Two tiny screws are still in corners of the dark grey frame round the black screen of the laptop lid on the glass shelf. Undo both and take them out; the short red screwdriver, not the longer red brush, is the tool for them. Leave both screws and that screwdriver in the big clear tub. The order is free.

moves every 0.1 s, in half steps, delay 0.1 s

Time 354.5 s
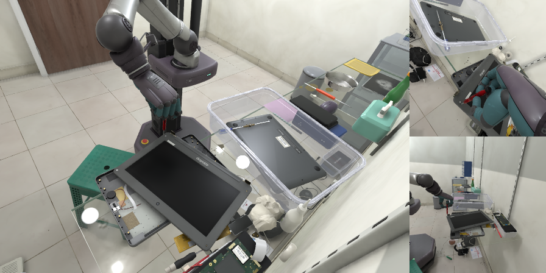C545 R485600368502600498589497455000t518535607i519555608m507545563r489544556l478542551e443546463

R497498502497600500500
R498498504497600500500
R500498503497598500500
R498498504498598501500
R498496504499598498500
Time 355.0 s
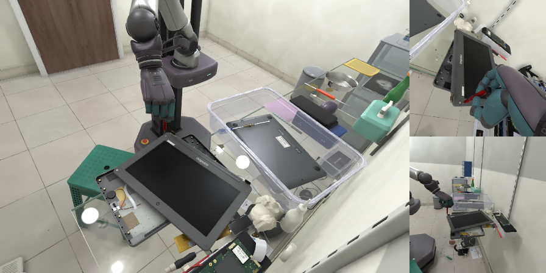C545 R484601368500600497540497408000t518535607i519555608m507545563r489544556l478542551e457529478

R498494504497598500500
R500494503497600500500e606478506
R500494503498600501500
R500494503498600501500
R498494501498600501500
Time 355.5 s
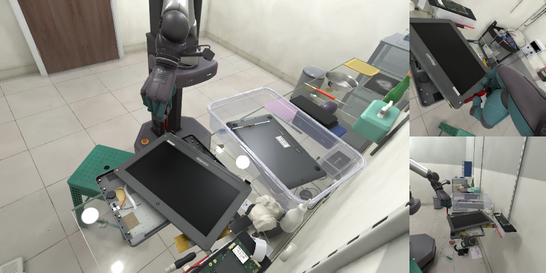C545 R484601369499600497472497404000t518535607i519555608m507545563r489544556l478542551e480521481

R500496503500600503500
R500498503500600503500
R500498503500600503500
R500500503500600503500
R501500504501602502500e540550418
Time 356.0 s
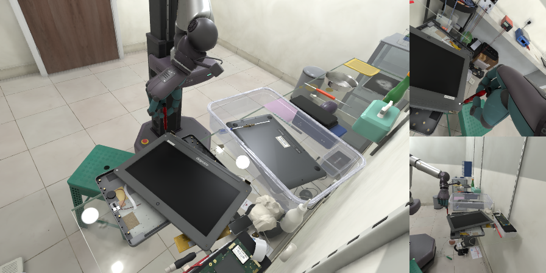C545 R483600369497600498418496443000t518535607i519555608m507545563r489544556l478542551e492524474

R504500505501600502500
R504500505501600502500
R502500503501600502500
R502500503502600499500
R502500503502594499500
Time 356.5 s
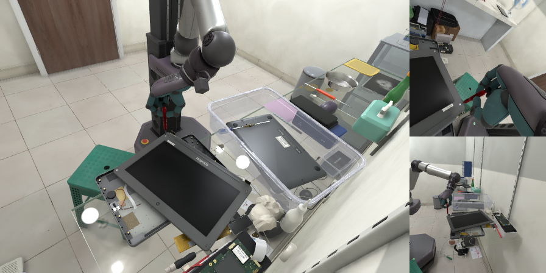C545 R484600369496600501401496510000t518535607i519555608m507545563r489544556l478542551e500535458

R501502504502568499500
R501504504
hold
hold
hold
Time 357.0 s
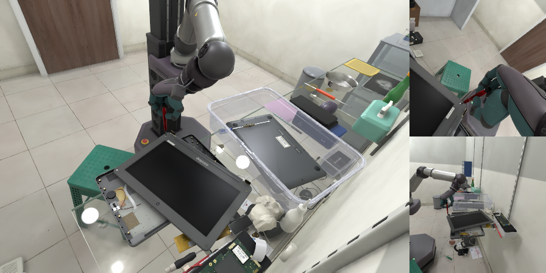C545 R484601370497600503411496545000t518535607i519555608m507545563r489544556l478542551e502546446

R498500501500500500500
hold
hold
Ri501494496
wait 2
R498500501
R498502501
hold
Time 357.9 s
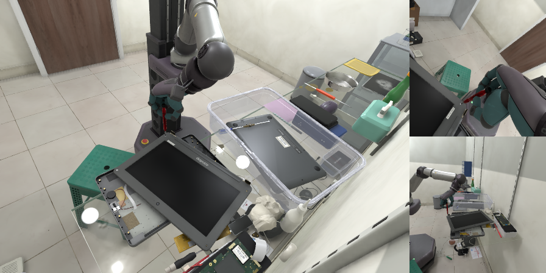C545 R484601369497600503411496545001t518535607i519555608m507545563r489544556l478542551e502547446

R500502503
hold
hold
hold
hold
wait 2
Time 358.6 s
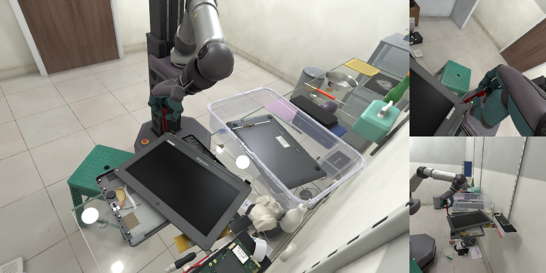C545 R484601369497600503411496545001t518535607i519555608m507545563r489544556l478542551e502547446

R498502501
hold
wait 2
R500498503
R500494503
hold
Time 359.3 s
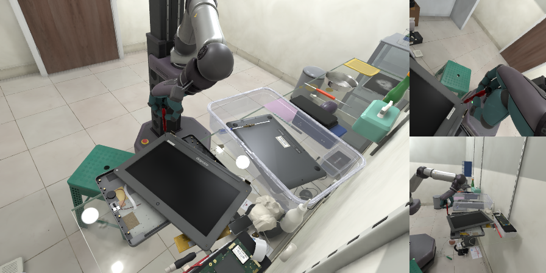C545 R484601369497600503411496545001t518534606i519555608m507545563r489544556l478542551e502547446

hold
hold
R500500503
hold
R500502503
hold
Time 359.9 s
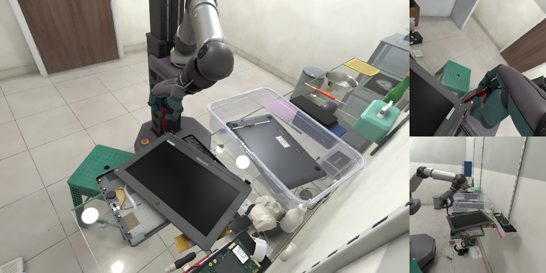C545 R484601370497600503411496545001t518534607i519555608m507545563r489544556l478542551e502547446

R500502503
hold
hold
hold
R498500501500486500500
R498500501500472500500e494474522
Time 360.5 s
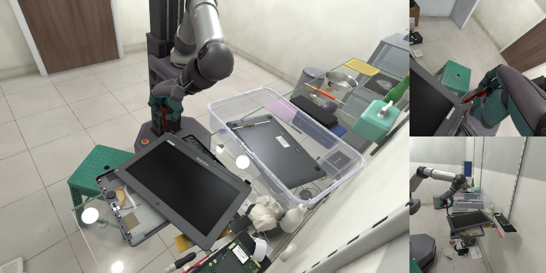C545 R484601370497600503411496545001t518534606i519555608m507545563r489544556l478542551e502546446

R498500501500460500500
R498500501500456500500
R498500501500454500500
R501500502500454500500
R500500500500454500500
